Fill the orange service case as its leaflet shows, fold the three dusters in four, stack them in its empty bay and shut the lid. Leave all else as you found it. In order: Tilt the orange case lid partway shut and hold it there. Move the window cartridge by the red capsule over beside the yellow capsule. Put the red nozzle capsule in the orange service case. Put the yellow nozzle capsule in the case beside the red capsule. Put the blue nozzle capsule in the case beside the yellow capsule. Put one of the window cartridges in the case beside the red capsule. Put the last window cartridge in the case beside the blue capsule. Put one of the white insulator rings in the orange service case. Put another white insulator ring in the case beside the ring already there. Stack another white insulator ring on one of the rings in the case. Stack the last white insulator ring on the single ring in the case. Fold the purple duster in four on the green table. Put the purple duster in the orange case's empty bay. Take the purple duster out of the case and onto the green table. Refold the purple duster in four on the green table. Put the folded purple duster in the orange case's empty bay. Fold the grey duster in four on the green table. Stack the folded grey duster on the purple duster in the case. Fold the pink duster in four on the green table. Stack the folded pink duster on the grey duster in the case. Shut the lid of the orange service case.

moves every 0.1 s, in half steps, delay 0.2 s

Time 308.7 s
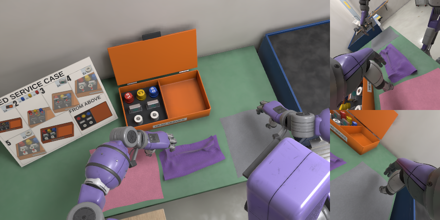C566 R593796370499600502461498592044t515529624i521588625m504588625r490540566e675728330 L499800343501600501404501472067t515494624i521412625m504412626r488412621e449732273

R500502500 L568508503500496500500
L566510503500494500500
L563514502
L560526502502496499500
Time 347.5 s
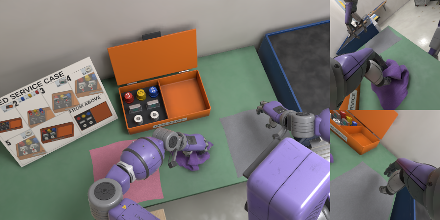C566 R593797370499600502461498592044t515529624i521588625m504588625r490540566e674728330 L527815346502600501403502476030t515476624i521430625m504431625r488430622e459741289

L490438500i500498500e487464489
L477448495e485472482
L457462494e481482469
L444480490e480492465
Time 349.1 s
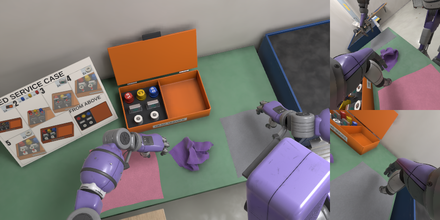C566 R593797370499600502461498592044t515529624i521588625m504588625r490540566e675729330 L489799340502600501403502476036t515479624i521428625m504428625r488427622e448734269

R475502493499486498500t500496500i503498500m502497500
R451502486499470498500i503493500m502492500
R440504484500464500500i502489500m502488500
R438504485500464500500i501488500m501488500e465492537
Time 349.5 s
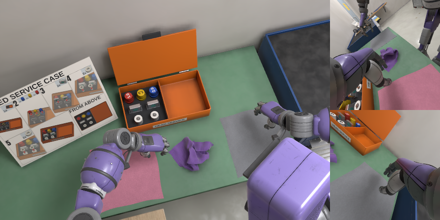C566 R588797369500600502452498588044t515526624i523585625m506585626r490540566e672728333 L489799340502600501403502476036t515479624i521428625m504428625r488427622e448733269

R440504484500464500500i500488500m500488500e465488537
R441502483500466500500t500503500i500500499m500499500
R440504481498466501500t500508499i500499500m500499499r500500498 L500500500
R440502484498466501500t500498500i500499500m500499500r500500501
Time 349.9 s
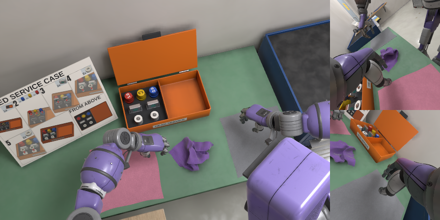C566 R575798365500600501431499572032t515525624i524572625m506572626r490540566e664727341 L489799340502600501403502476036t515479624i521428625m504428625r488427622e448733269

R441504486500466500500t500501499i500495500m500495499r500500499
R440506484500464500500t500495500i500499500m500499500r500500501e448490534
R441508483500464500500t500499500i499500500m500499500e449488531
R441508483501466502500t500505500i500498500m500498500r500500499e448488530
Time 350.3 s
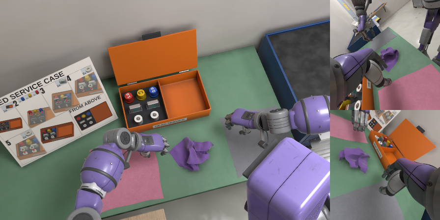C566 R561799362500600501413499550029t515526624i524571625m506570625r490540565e655725348 L489799340502600501403502476036t515479624i521428625m504428625r488427622e448733269

R444514483500466503500t501511498i500495499m500495499r500500497
R445518485498466501500t501513497i500494499m500494498
R445524485500464500500t500494501i500500501m500501501r500500502
R447532484500466500500i500502501m500503501
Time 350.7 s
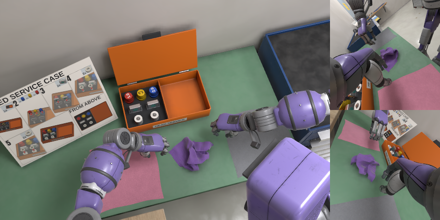C566 R550802359499600500404499529016t516535622i523567624m506566624r490540563e643723355 L489799340502600501403502476036t515479624i521428625m504428625r488427622e448733269

R450540484500468500500t499489502
R456546487501470502500
R473554492501480502500
R490560497
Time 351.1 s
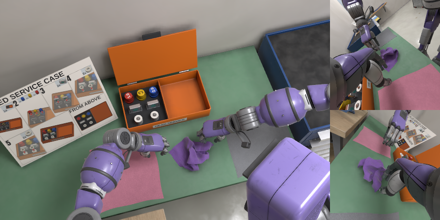C566 R539810355499600500400499505029t515525624i523569625m506569625r490540566e628724359 L489799340502600501403502476036t515479624i521428625m504428625r488427622e448733269

R499548498
R500526500
R498510501
R500508500
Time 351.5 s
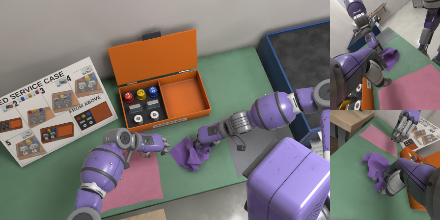C566 R538819355499600501400499501029t515525624i523569625m506569625r490540566e625731360 L489799340502600501403502476036t515479624i521428625m504428625r488427622e448733269

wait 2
Rt500503500i500497500m500498500
Rt500505500i500495500m500495500
Ri500495500
Rt500505500i500495500m500495500
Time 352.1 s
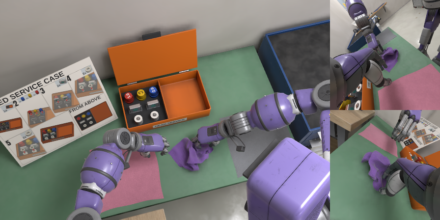C566 R538820355498600501400498502027t515525624i523567625m506568625r490540566e625731360 L489799340502600501403502476036t515479624i521428625m504428625r488427622e448733269

Rt500504500i500495500m500495500
Rt500504500i500495500m500495500
Rt500505500i500494500m500495500
Rt500505500i500494500m500495500
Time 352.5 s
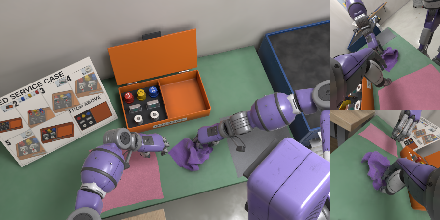C566 R538820355498600501400498502016t515530625i524561626m506561625r490540566e625731360 L489799340502600501403502476036t515479624i521428625m504428625r488427622e448733269

Rt500506500i500494500m500495500
Rt500506500i500494500m500495500
Rt500506499i500493499m500495500
Rt500507499i500492498m500495500
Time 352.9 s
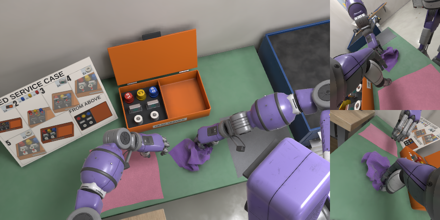C566 R538820355498600501400498502007t515534625i524555626m506555625r490540566e625731360 L489799340502600501403502476036t515479624i521428625m504428625r488427622e448733269

Rt500507499m500495500
Rm500495500
Rt500504499i499499500m500498499
Rt501509497i498496499m499496498r500500499
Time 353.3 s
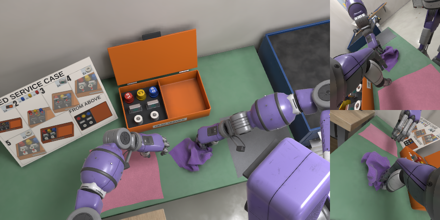C566 R538820355498600501400498502000t515537625i525550625m507550626r490540566e625731360 L489799340502600501403502476036t515479624i521428625m504428625r488427622e448733269

Rt501514496i497494498m499494497r500500497
Rt501514496
Ri498493498r500500497
Rr500500497
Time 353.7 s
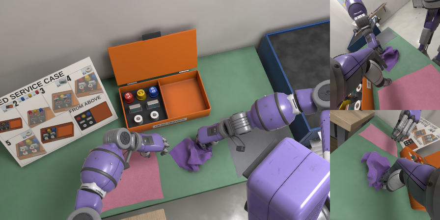C566 R538820355498600501400498502000t514538625i524550626m507550626r490540564e625731360 L489799340502600501403502476036t515479624i521428625m504428625r488427622e448733269

hold
Rr500500497
Rr500500497
hold
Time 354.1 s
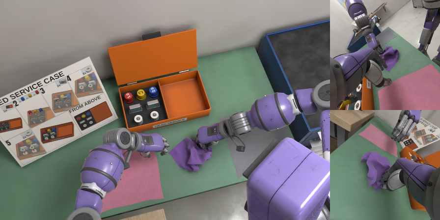C566 R538820355498600501400498502000t515538625i524550626m507550626r490540561e625731360 L489799340502600501403502476036t515479624i521428625m504428625r488427622e448733269

Rr500501497
hold
hold
Rr500501499
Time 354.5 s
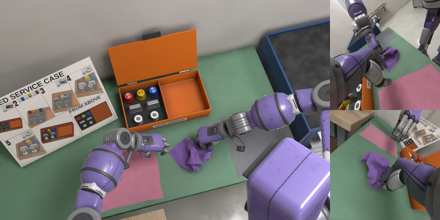C566 R538820355498600501400498502000t515538625i525550626m507550626r490541557e625731360 L489799340502600501403502476036t515479624i521428625m504428625r488427622e448733269

hold
Rr500502499
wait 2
R503494500t502518493i497491496m499492495e498486501
R506484501t502520492i496490496m499491495
R503476500
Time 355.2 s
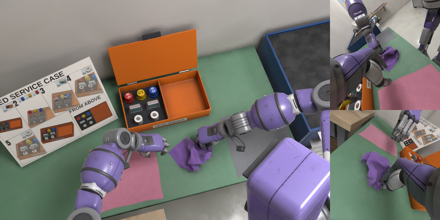C566 R538819355498600501400498502000t515538625i525549625m507550626r490543555e625730360 L489799340502600501403502476036t515479624i521428625m504428625r488427622e448733269

R503474500
R504474499
R506474501e510484497
R504476502e513490498
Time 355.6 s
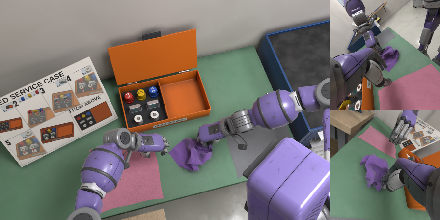C566 R539814355498600501400498502000t514539625i523549625m508549626r490543555e626726360 L489799340502600501403502476036t515479624i521428625m504428625r488427622e448733269

R503474500e515492497
R503474500
R503476500
R503488500
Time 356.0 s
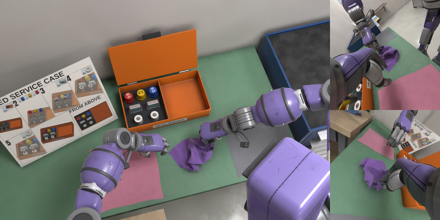C566 R540808355498600501400498502000t514539625i523549625m508549626r490543555e629724359 L489799340502600501403502476036t515479624i521428625m504428625r488427622e448733269

hold
R500500500
hold
hold
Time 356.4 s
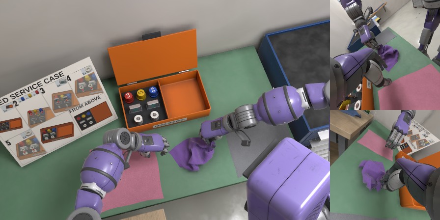C566 R540807355498600501400498502000t514539625i523549625m508549626r490543555e630722359 L489799340502600501403502476036t515479624i521428625m504428625r488427622e448733269

hold
hold
hold
hold
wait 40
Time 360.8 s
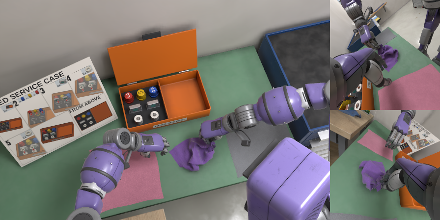C566 R540807355498600501400498502000t514539625i523550625m508549626r490543555e629722359 L489799340502600501403502476036t515479624i521428625m504428625r488427622e448733269

hold
hold
hold
hold
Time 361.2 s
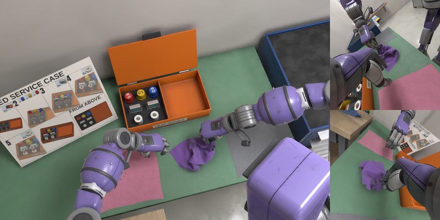C566 R540807355498600501400498502000t514539625i523550625m508549626r490543555e629722359 L489799340502600501403502476036t515479624i521428625m504428625r488427622e448733269

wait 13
R494478499500496500500 L496500501
R487456499500492500500e496474498 L493500500
R483444500500490500500e499478498 L490500500
R484448499500490500500 L492502499
R484448499500490500500 L492500499
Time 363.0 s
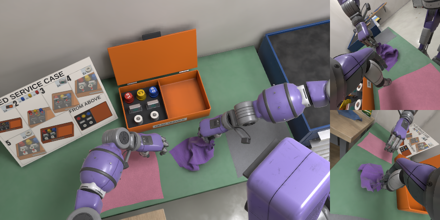C566 R538799355498600501400498497000t514539625i523549625m508549626r490543555e629718358 L488799341502600501403502476036t515479624i521428625m504428625r488427622e448733269

R482444498500492500500 L490496500
R483450497499492498500 L490500500
R483448500499492498500 L490502500
R484448499500492500500 L490502500
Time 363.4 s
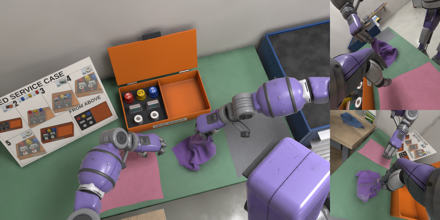C566 R534788355499600500400499491000t514539625i523549625m508549626r490543555e628714358 L486799340502600501403502476036t515479624i521428625m504428625r488427622e448734268

R484446499498494501500 L492500499
R484448499500496500500e490480497 L493500500
R484448499500496500500e489472495 L491500501
R486448498 L490500500
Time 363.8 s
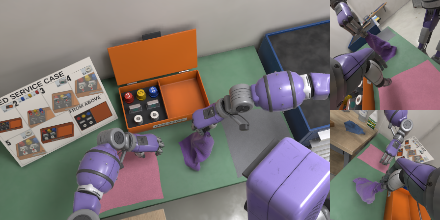C566 R531777355499600500401499486000t514539625i523549625m508549626r490543555e627711358 L484799340502600501403502476036t515479624i521428625m504428625r488427622e448734268

R486446498500498500500 L492500499
R486446498 L493500500
R486448500 L491500501
R486448500 L490500500
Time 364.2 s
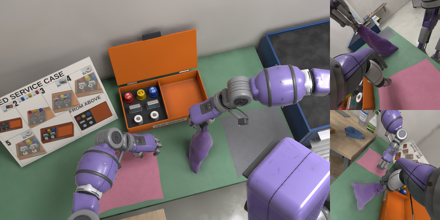C566 R528766354499600500401499484000t514539625i523549625m508549626r490543555e625706357 L482799340502600501403502476036t515479624i521428625m504428625r488427622e448734268

R486446498 L490500500
R486446498e488476494 L492500499
R486446498e489470491 L492500499
R486446498 L490500500
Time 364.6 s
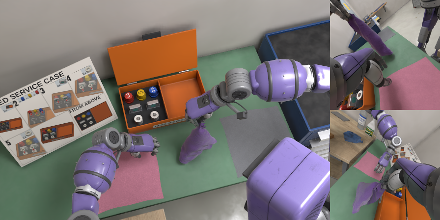C566 R525753354499600500401499484000t514539625i523549625m508549626r490543555e623702356 L480799340502600501403502476036t515479624i521428625m504428625r488427622e448734267

R486448498 L490500500
R486446500 L491500501
R487450499 L493500500
R492470499 L496500501
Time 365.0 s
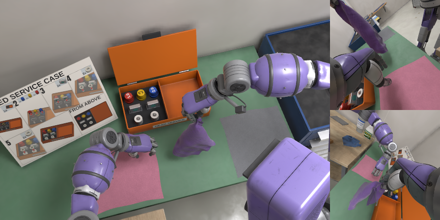C566 R522743354499600500401499484000t514539625i523549625m508549626r490543555e620697354 L478799340502600501403502476036t515479624i521428625m504428625r488427622e448734267

L497500500
hold
R501500502
hold
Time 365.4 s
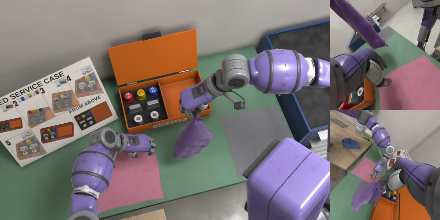C566 R521739353499600500401499484000t514539625i523549625m508549626r490543555e619696354 L478799340502600501403502476036t515479624i521428625m504428625r488427622e448734267

hold
hold
hold
hold
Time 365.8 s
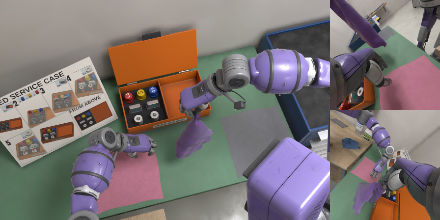C566 R521739354499600500401499484000t514539625i523549625m508549626r490543555e619696354 L478799340502600501403502476036t515479624i521428625m504428625r488427622e448734267

hold
hold
hold
hold
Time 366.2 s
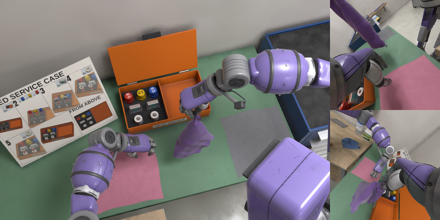C566 R521739354499600500401499484000t514539625i523549625m508549626r490543555e619696354 L478799340502600501403502476036t515479624i521428625m504428625r488427622e448734267

hold
hold
hold
hold
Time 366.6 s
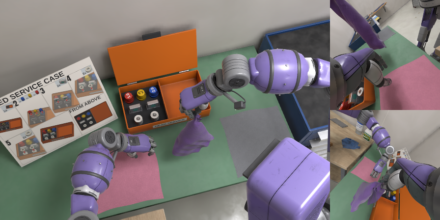C566 R521739354499600500401499484000t514539625i523549625m508549626r490543555e619696354 L478799340502600501403502476036t515479624i521428625m504428625r488427622e448734267

hold
hold
hold
hold
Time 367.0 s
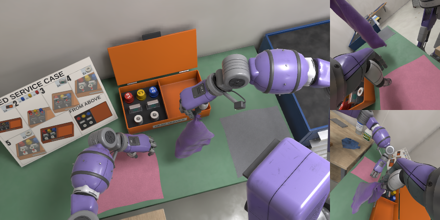C566 R521739354499600500401499484000t514539625i523549625m508549626r490543555e619696354 L478799340502600501403502476036t515479624i521428625m504428625r488427622e448734267

hold
hold
hold
hold
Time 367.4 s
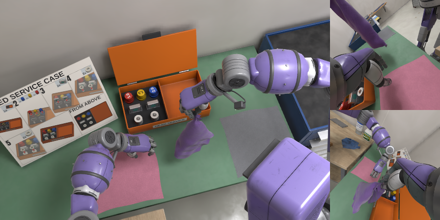C566 R521739354499600500401499484000t514539625i523549625m508549626r490543555e619696354 L478799340502600501403502476036t515479624i521428625m504428625r488427622e448734267

hold
hold
hold
hold
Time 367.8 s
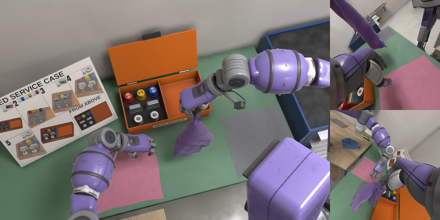C566 R521739354499600500401499484000t514539625i523549625m508549626r490543555e619696354 L478799340502600501403502476036t515479624i521428625m504428625r488427622e448734267

hold
hold
hold
hold
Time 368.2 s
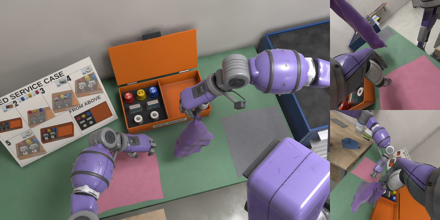C566 R521739354499600500401499484000t514539625i523549625m508549626r490543555e619696354 L478799340502600501403502476036t515479624i521428625m504428625r488427622e448734267

hold
hold
hold
hold
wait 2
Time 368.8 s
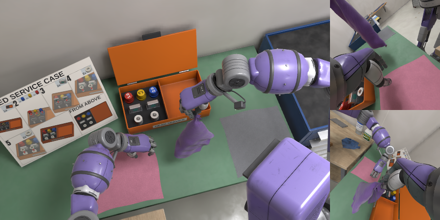C566 R521739354499600500401499484000t514539625i523549625m508549626r490543555e619696354 L478799340502600501403502476036t515479624i521428625m504428625r488427622e448734267

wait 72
R498500501500512500500
R495500503500522500500e501474487
R495500503500528500500
R495498503500528500500
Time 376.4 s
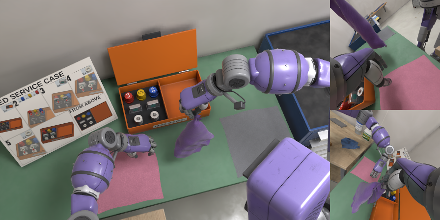C566 R521739354499600500401499490000t514539625i523549625m508549626r490543555e619693353 L478799340502600501403502476036t515479624i521428625m504428625r488427622e448734267

R495498503499530498500
R495500506499530498500
R493500505500528500500 L500500500
R493500505500528500500
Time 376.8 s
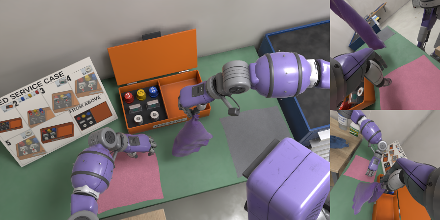C566 R520739355499600500401500511000t514539625i523549625m508549625r490543555e618687350 L478799340502600501403502476036t515479624i521428625m504428625r488427622e448734267

R495500503500528500500
R495500503502528499500e487466478
R496500505502528499500
R493498505500530500500
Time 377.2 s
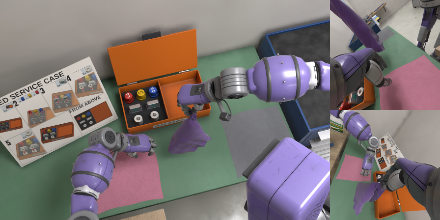C566 R519739356500600500406500533000t514539625i523550626m508549625r490543555e616682346 L478799340502600501403502476036t515479624i521428625m504428625r488427622e448734267

R493502505500530500500
R495500503500528500500e485492493
R496500505500528500500
R496502505499528498500e482498498
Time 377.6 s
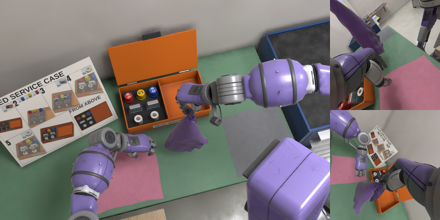C566 R517739357500600500414500550000t515539625i523550626m508549625r490543555e613677343 L478799340502600501403502476036t515479624i521428625m504428625r488427622e448734267

R495500503500528497500e482498498
R495502503500528500500
R496504505500528500500
R498502504499528498500
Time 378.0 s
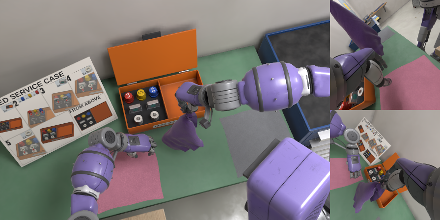C566 R516740358500600499428501569000t515539625i523550626m508548625r490543555e609677342 L478799340502600500403502476036t515479624i521428625m504428625r488427622e448734267

R497504502499528498500e478498496
R497504502499528498500e480506502
R500506503499528498500
R500506503499528498500
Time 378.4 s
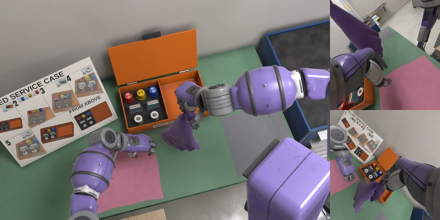C566 R516740358501600498443502582000t515539625i523550626m508548625r490543555e604676341 L478799340502600501403502476036t515479624i521428625m504428625r488427622e448734267

R498504501499528498500e476502497
R500506503497528500500e479514508
R500508503497530500500e476520512
R500506503499528498500e479520512
